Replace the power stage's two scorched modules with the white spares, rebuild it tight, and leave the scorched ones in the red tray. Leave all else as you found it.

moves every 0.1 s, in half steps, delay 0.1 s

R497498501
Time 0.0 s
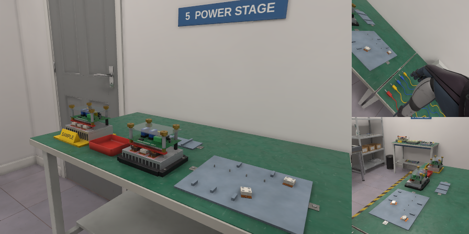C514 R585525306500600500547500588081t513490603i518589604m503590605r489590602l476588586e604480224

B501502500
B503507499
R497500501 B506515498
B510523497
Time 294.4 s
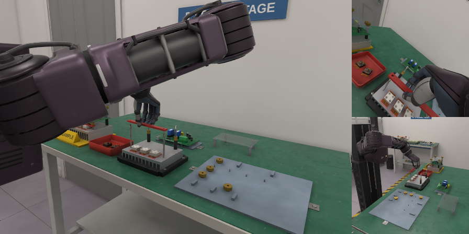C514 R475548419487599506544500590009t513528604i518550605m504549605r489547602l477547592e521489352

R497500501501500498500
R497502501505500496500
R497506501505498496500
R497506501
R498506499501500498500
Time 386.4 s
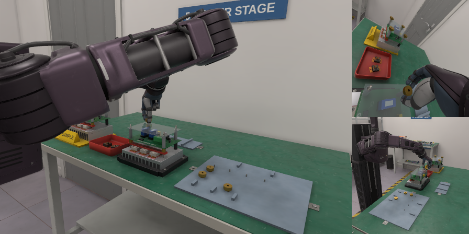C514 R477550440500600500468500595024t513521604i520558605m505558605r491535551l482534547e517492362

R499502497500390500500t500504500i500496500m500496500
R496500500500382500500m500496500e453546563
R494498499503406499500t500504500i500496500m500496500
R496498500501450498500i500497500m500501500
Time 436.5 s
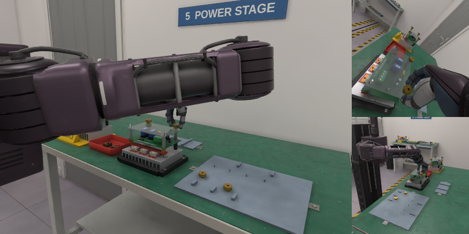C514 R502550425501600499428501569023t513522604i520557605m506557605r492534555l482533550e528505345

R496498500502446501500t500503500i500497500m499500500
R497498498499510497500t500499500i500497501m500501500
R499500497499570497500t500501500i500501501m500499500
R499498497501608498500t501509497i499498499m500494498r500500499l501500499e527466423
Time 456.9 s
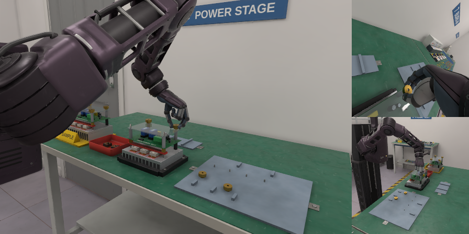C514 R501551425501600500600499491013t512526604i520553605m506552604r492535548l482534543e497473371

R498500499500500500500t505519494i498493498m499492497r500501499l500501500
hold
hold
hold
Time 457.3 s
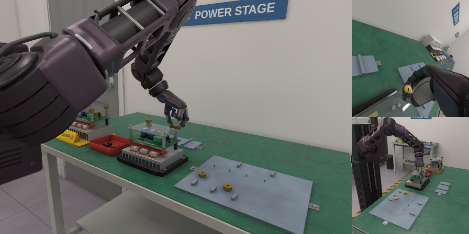C514 R501551425501600501600499491014t514526605i519553605m505551604r492535547l482535543e497473371

hold
R498500499500500500500
hold
Rt502519493i499491497m500494497r500501500
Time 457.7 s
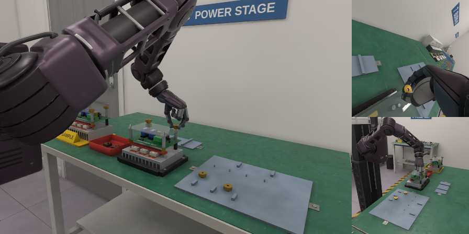C514 R501551424501600501600499492013t514526605i519554605m505551604r492535547l482535543e497473371

hold
Rt501512496i500495498m500496498
R499498502497504501500t500502500i500499500m500499500r500499500
R499496502497488501500t500498500i500502500m500502500
R499498502497446501500t500497500i499504500m500504500
R497498501499402502500t501496500i500505500m500505500e545484443
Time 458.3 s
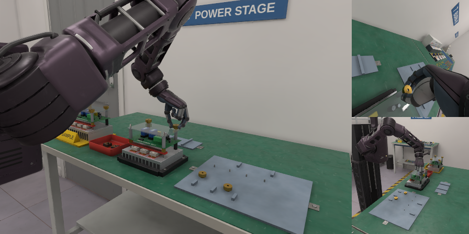C514 R502551425501600500600499493016t514524605i520554605m505552605r492535547l482535543e497473371

R497500498499382502500i500502500e576506422
R495498497499376502500t500498500r500500501l500500501e606548407
R497500498500378500500t499499499m500501500r500498503l500498504e607570405
R500500500500380500500m500501500r500499505l500499503e586568409
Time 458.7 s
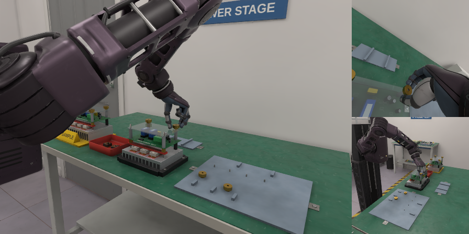C514 R501551425500600499580501561024t515521605i519558605m505557605r492535547l482535543e511474357

R500500500500388500500t499500500r500499503l501498503
R498500499500392500500t499500500i501501500r500500502l501499503
R498498499500400500500m501501500r500500502l501499503e530544464
R499498502502406501500t499500500e532570477
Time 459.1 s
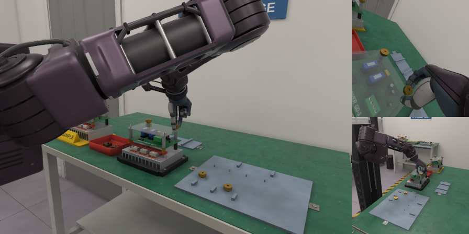C514 R501551424501600499514501599025t513520604i520558605m505558605r492534552l482533547e523484343

R499500502500406500500r500500502e531596491
R500500500500400500500r500500502l500500501e520602514
R498500499500390500500t500505500i500496500m500496500
R497500501499382502500
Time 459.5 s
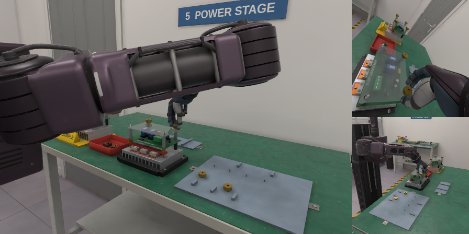C514 R501550425501600499460501592026t513520604i520559605m506558605r492534554l482533549e529500341

R496500500500384500500t500505500i500496500m500496500e473526577
R496500500502420501500t500502500m499500500
R496498500502468501500t500505498i499498499m500498499e488490523
R498498499501536498500t500513496i499495499m500495498r500500498l500500498
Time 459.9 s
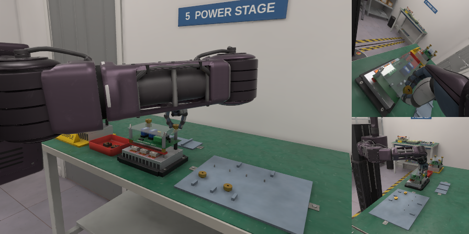C514 R502551425500600500408500540018t513524605i520554605m506555605r492534555l482533550e525508353

R498498499499588497500t501520493i499492498m500492497l501500498
R498498499499612497500t501516495i499495498m499494498r500500497l501500498
R497498501501612498500t501514496i499494498m499493498l501500498
R497498501503604499500t502515495i499493498m499491497r500500498l500500498
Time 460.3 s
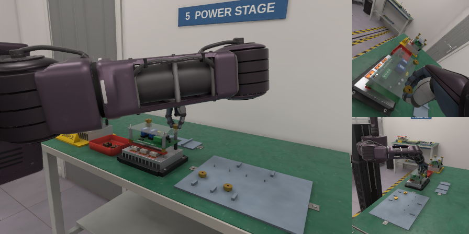C514 R502551424501600499430501572014t513527604i520552605m505554605r492534553l483533548e528503345

R497498501502598501500t501517494i499492498r500500498l500500498e491440483
R497500501501596503500t501518493m500491496r500500498l500500498e489456498
R497498501500602500500t502519493i498491497m500490496r500500498e492484514
R499498502501610498500r500500498l500501498
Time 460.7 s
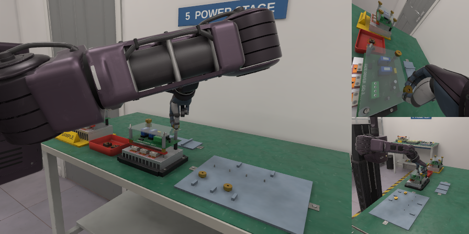C514 R501551424500600499491501600013t513527604i520552605m505554605r492533550l483533546e527493340

R499498502501618498500e474482559
R497498501502622501500e451452578
R498500499502624501500r500501499l500501499e421420590
R498500499501624498500e395406596
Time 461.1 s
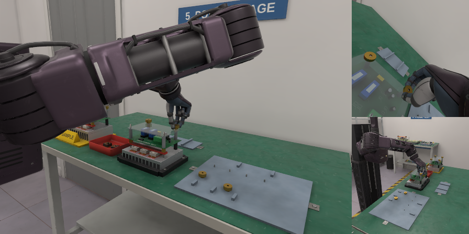C514 R501551425500600499562501578013t514527604i520552605m505553605r492533549l482534544e522489351

R499498497499624497500e381420595
R499498497501618498500e386448583
R499498497501582498500t500519493r499501499l500501499e422474554
R498498496500538500500
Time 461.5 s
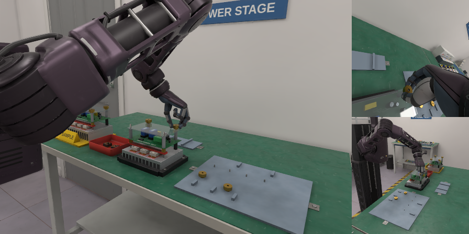C514 R501551425500600500600500507013t515527604i520552605m505553605r492534548l482534543e501474368

R498498496
hold
hold
hold
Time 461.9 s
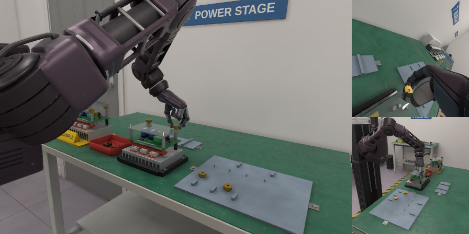C514 R501551425500600500599500490013t514527604i520552605m505553605r491535547l482535542e496473371

R497498501500500500500t500511497i499495499m500495498r500501500
R497498501500494500500t500501500i500499500m500499500r500501500
R497498501500456500500t500498500i500502500m500502500r500499500
R497498501500412500500t500496500i500504500m500504500r500499500e539482449
R497500498499384502500i500504500e567494426
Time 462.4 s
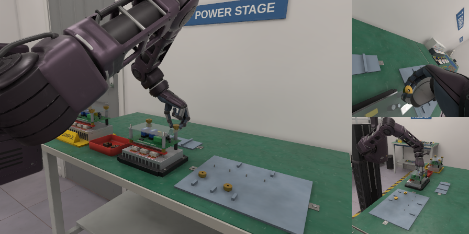C514 R502551425501600499600499507017t515524605i520554605m505555605r492535547l482535542e498472370

R495500497499378502500i500502500e601536411
R497500498501378503500t500498500i500501500r500500502l500499501e613566404
R500498500502380501500t498505500i500496500m500496500r500499509l501497508
R500498500502384501500e567558419
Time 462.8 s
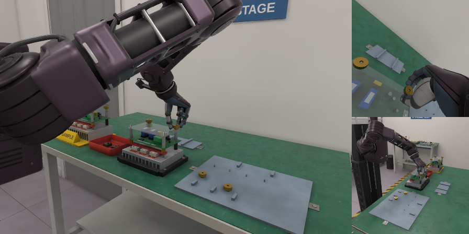C514 R501551425500600499563501577023t514522604i520557605m505557605r492535548l482535543e514477355

R497498501500388500500i500496500m500496500
R500500500502418501500t500504498i500499499m500498499r500500501
R501498503503458499500t501511496i499496498m500495497r500500498l500501499
R499498502502488501500t501519493i499493498m500492497l500500498
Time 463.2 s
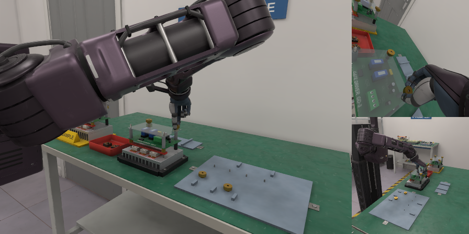C514 R501551425501600499507501600016t514525605i520553605m505554605r492534556l482532550e524486342

Rt499519493i499493498m500493497r500500497l501500498
Rt499519493i499493498l501500498
R499498502500500500500m500493497r500500498l501500498
Rt498519493r500500498l500500498
Rr500500498l500500498
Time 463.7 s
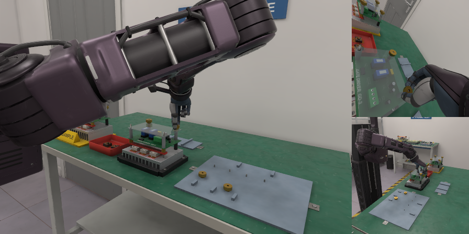C514 R501551424501600500501500600013t515527604i519551604m505553604r492534552l483533547e525486342

R499498502500510500500r500500498l500500498
R499498502500538500500
R499498502500564500500r500501498l500501498
R499498502500576500500
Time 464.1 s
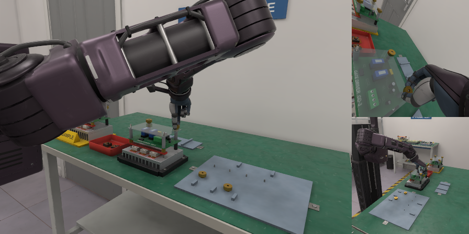C514 R501551424501600500510500600013t514527604i519551604m506553604r492533550l482533545e524486342

R501498503500576500500t500517494e476482541
R501498503501572498500r500501499l500501499
R499498502501570498500t501518493m499491496
R500498500501568498500e469486549
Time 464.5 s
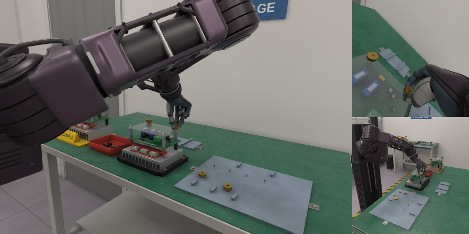C514 R501551425500600500551500586013t512527604i519551604m506554605r492534548l482534543e520483350

R500498500500568500500r499501499l500501500e456472551
R500498500500568500500t502516494i500495498m500492497e439454552
R498498499500568500500t502518493i499494498m500491496e432454553
R499498497500568500500t502515495i499496499m499493497e433464551
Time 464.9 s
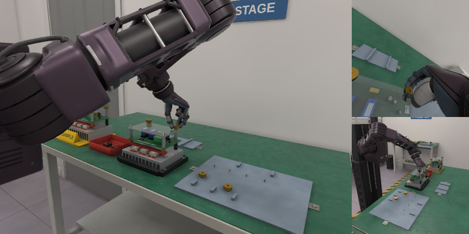C514 R501551425500600500587500550013t512527604i520551604m505554605r491536547l482535543e512478360

R499498497500566500500t502512496i499498499
R499498497498564499500t502513496i499497499e452492541
R498498496498556499500t503515495i499495498m500491497e454492535
R498498496498534499500t503517494i499494498
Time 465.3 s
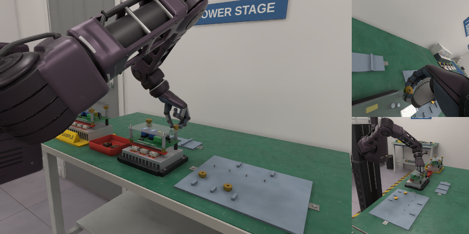C514 R501551425500600500600500507014t512527604i519551604m505554605r491536547l482535543e501473369

Rt503518494i499493498m500490496
R498498496m499489496
hold
Rt503516494i499494498m499490496
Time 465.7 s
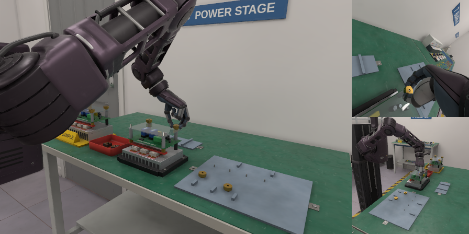C514 R501551425501600500600499491013t512527604i520551604m506555605r491536547l482535543e496473372

R497498498500500500500t501507498i500497499m500496498
Rt500499500i500501500m501500500
R498498499500470500500t500497500i500503500m500503500
R498498499500426500500t500496500i500504500m500504500e533482457
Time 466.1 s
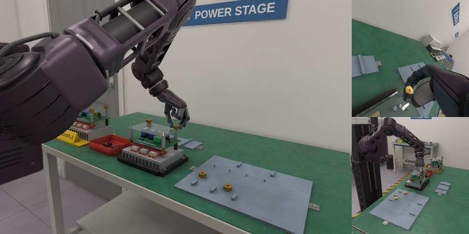C514 R501551425501600500600499491015t512526604i520552605m506555605r491536547l482535543e496473372

R498500499499390502500e564494431
R495500497499378502500i500502500m500501500e599532415
R497500498499378502500m500499500e612562406
R500500500502378501500t501502500m500498500r500498506l501498505e600572406
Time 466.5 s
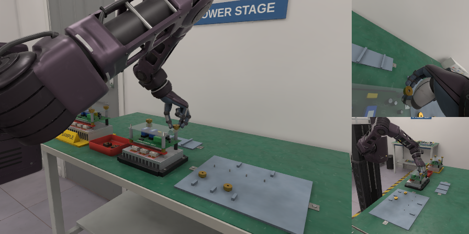C514 R501551425500600499587500550022t511522604i520555605m506559605r491536547l482535543e507473361

R500500500502384501500t501504500i500497500m500495500r501498509l501498507
R497498501500388500500m500495500
R497498501500410500500t500499500i500497501m500495500r500500503
R501498503502446501500t500503499i500501500m500499499
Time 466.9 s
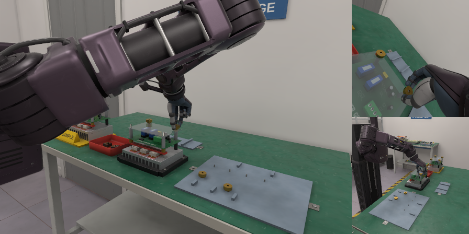C514 R501551425500600499534501594019t513523604i520554605m506555605r492534554l482533548e522483345

R501498503502478501500t501512497i499498499m500496498r500500498l500500499
Rt501519494i499494498m499493497l500500498
Rt501521493i499493498m499493497r500500497
Rt501520493i499494498m499492497l501500498
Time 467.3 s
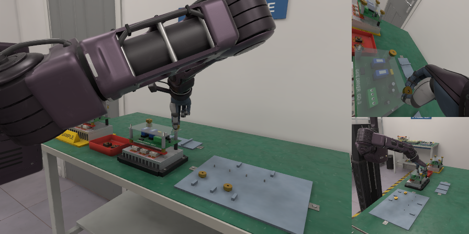C514 R501551425501600500501500600016t514524604i520552604m506553604r492534554l482533549e524486342

Rt501520493m500491497r500500498l501500498
R498498503500506500500r500500498
R499500502500530500500r500500498l500500498
R499500502500558500500r500500498l500500498
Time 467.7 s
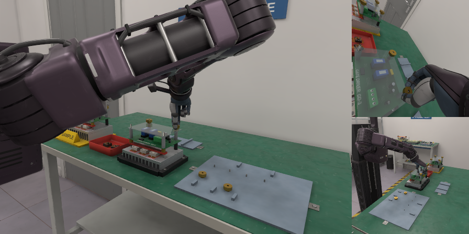C514 R501551425501600500503500600014t514525604i519550604m505552605r492534551l483533546e524486342

R498498503500574500500r500500498
R498498503501576498500
R499500502501574498500t505520493m499490495r500501498l500501499
R499500502500570500500e471486545
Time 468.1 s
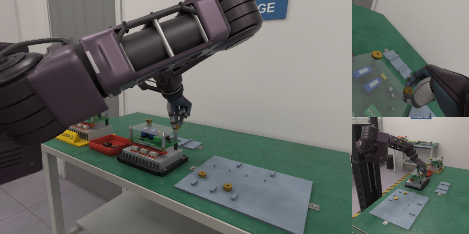C514 R501551425500600499542500591014t510525604i519550604m505553605r492533549l482533544e521483347

R499498502500568500500
R499498502500568500500e459476550
R499498502501570498500t508520493r499501499l500501499e450468554
R497498501501568498500e439460552
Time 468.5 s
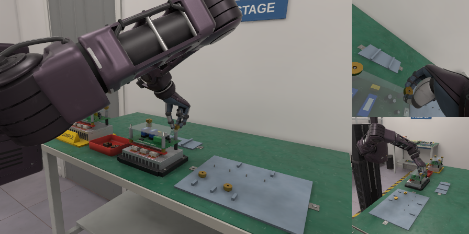C514 R501551425500600500582500558013t509526604i519550604m505553605r492534548l482534544e515480356

R498498499500552500500e443466541
R498498499500536500500e459474527
R498498499500526500500t511520493m500488495r500501500e469484521
R498498499500524500500
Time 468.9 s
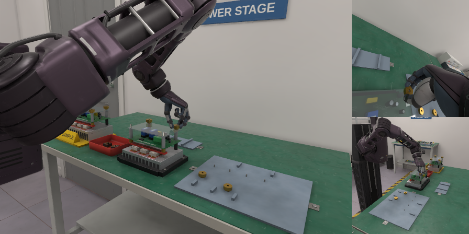C514 R501551425500600500595500531013t509526604i520550604m505554605r491535547l482535543e505474364

R498498499500522500500
R498498499498522499500
R498498499498522499500
R498498496500522500500t502517494i499494499m499486494
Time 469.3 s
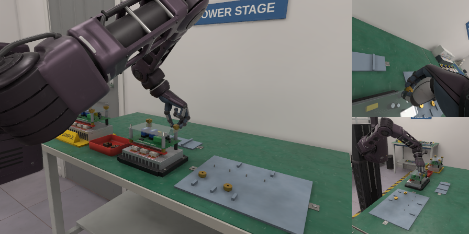C514 R501551426500600500599500516010t517529604i520549604m505554605r491536547l482535543e502473367

R498498496500522500500
R496500495500522500500t495511496i499496499m500489496e486500512
R494500494500520500500t494507497i499498499m500491497
R495498492500520500500t494503499i499500500m500493498e481496512
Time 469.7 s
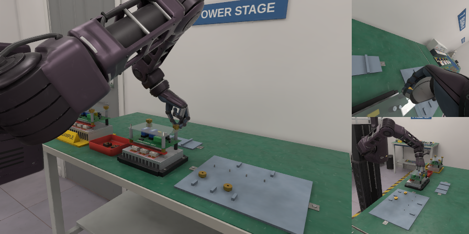C514 R502551426500600500600500501002t520535602i519547604m505553605r491536547l482535543e500474370

R495500492498514499500t494501500i500501500m499493498e486496508
Rt495499500i501502500m499494498
Rt496499500i501502500m500494498r500500501l500499501
Rt496498501i500502501m500495499r500499502l500499502
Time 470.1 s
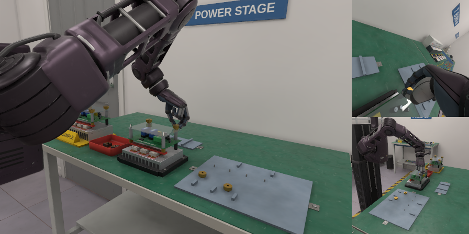C514 R502550426501600500600499492007t519533603i520549604m505554606r491536547l482535543e497473371

Rt496501500i500500501m500495498r500499503
R497498498500500500500t496503499i499499500m499494498r500500501
hold
hold
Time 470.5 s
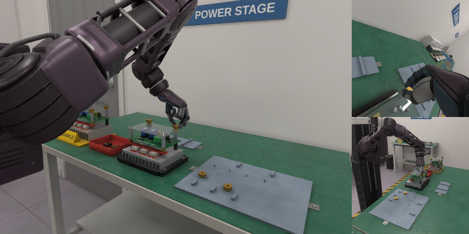C514 R502550426501600500600499491008t519532603i519550605m505554606r492535549l482534545e497473371

Rr500500499l501500499
R497498498500500500500
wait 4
R496500495t499502500m500497499
R494502494499494502500t500501500m500499500
R494502494499456502500t500498500i500502500m500502500
R494500494497412501500t499495500i500504500m500504500
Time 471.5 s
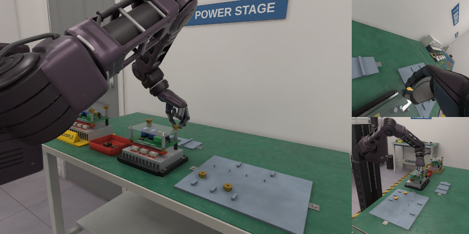C514 R502550426501600500600499492008t520532603i519550605m505554606r492535548l482534544e497473371

R496500495497384501500t497492500i500506500m500505499r500500501l500500501
R495500497499378502500t494490501i500507500m500503499l500500502e599536412
R497500498500376500500t493492501i501504501r500498503l500499502e611566403
R501500498502376501500t495502501i501497501m500495500r500499506l500499505
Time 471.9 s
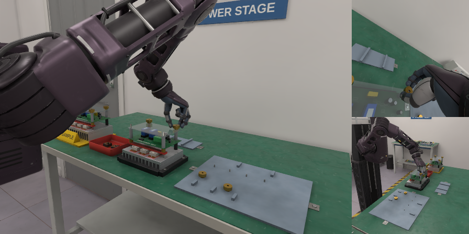C514 R501551425500600499584500554021t517524604i519556605m505559606r492535549l482534545e509474360

R500500500502384501500i501496500
R496498500500392500500i500494500m500495500
R497496501503418499500t499503499i500498499m500499499r500500501
R499498502503452499500t500510497i499496499m500497498r500500499l500500499
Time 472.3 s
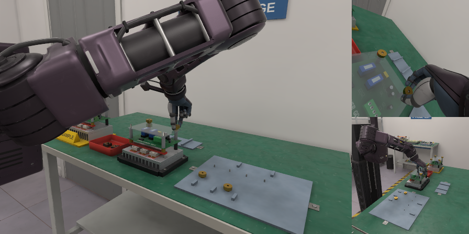C514 R501551425500600498523501597018t513523605i520554605m505554606r492534555l482533549e522483345

Rt501517494i499493498m500494497r500500497l500500498
Rt501521492i499492497m500493497l501500498
Rr500500498l501501498
Rt501520493i499493497m500492497r500500498l501501498
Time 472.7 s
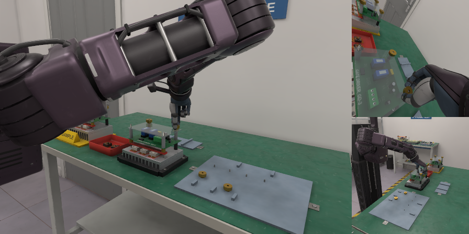C514 R501551425500600499502501600013t514526604i520550604m505553604r492534552l482533548e524485342

Rr500500498
R498498503500506500500r500500498l500500498
R498498503500532500500i498494498r500500498
R498498503501560498500
R498498503503574499500r500501498l500500498
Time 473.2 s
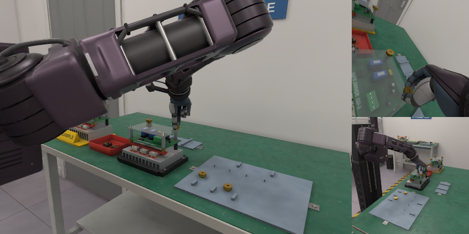C514 R501551425500600499515501599013t513525604i520550604m506553604r492534550l482534545e523485343

R499498502503574499500
R501498503501572498500
R501498503501570498500t508520493i499496499m499490496r500501499l500501499e470484547
R502498501501568498500t511519494
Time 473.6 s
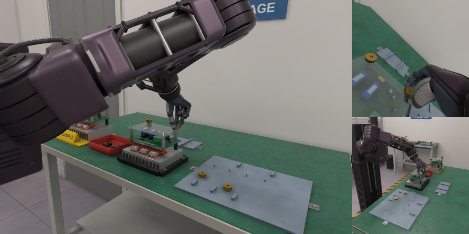C514 R501551425500600500560500580013t507526604i519548604m506554605r492535548l482534543e520482350

R502498501501564498500
R503498499499550497500t506515495i500499500e469484537
R503498495498534499500t501512496i500499500m499487495e470476524
R502498492500526500500t497506498m499491496e474478517
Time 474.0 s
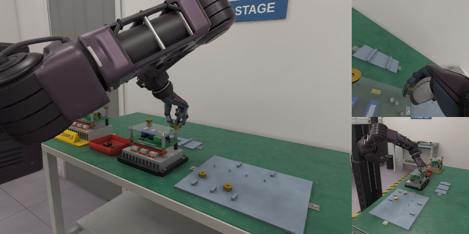C514 R501551426500600500585500553003t519534602i519546604m506553605r492536547l482535543e513480359

R501498491500524500500t495504499m499494498e475480515
R500498493498522499500t494501500i500499500m500495499e474482517
R500498493498526499500t494499500i500501500m500496499e466478522
R500500493500542500500t494498501i500502501m500496499l500500501e455476529
